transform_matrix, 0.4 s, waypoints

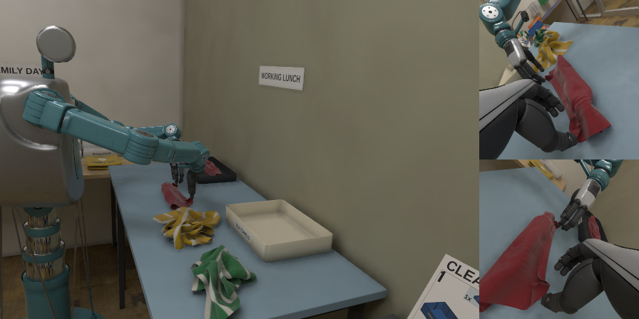R 554 -99 42, 0 0 -100, 23 97 0, 47, tips 15 16 124, 21 78 125, 4 78 125. L 534 100 45, 0 0 -100, -7 100 0, 44, tips 15 -18 125, 21 -76 126, 4 -76 125. Base. Camera 165 -1489 551, 38 89 -24, 92 -38 5
right matrix: -0.974 0.225 0.001 0.554 0.225 0.974 0.003 -0.099 0.000 0.003 -1.000 0.042; gripper: 0.047; thumb: 0.015 0.016 0.124; index: 0.021 0.078 0.125; middle: 0.004 0.078 0.125
left matrix: -0.998 -0.066 0.003 0.534 -0.066 0.998 -0.001 0.100 -0.003 -0.002 -1.000 0.045; gripper: 0.044; thumb: 0.015 -0.018 0.125; index: 0.021 -0.076 0.126; middle: 0.004 -0.076 0.125
base: 0.000 0.000 0.000

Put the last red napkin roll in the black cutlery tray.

right matrix: -0.795 0.607 -0.003 0.537 0.607 0.795 0.004 -0.111 0.005 0.001 -1.000 0.073; gripper: 0.060; thumb: 0.015 0.009 0.124; index: 0.021 0.084 0.125; middle: 0.004 0.084 0.125
left matrix: -0.851 -0.525 0.004 0.521 -0.525 0.851 -0.003 0.115 -0.002 -0.005 -1.000 0.075; gripper: 0.066; thumb: 0.015 -0.006 0.125; index: 0.021 -0.088 0.126; middle: 0.004 -0.088 0.125
